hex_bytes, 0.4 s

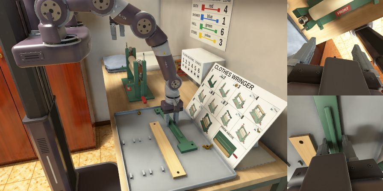R 116 574 780, -1 100 -1, 96 1 28, 36. L -165 242 1249, 0 100 0, -37 0 -93, 94. Base. Camera 592, -2 47 88, 100 3 0

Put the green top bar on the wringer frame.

7F67F85ED800800800BA68038027FF800800800000800800800
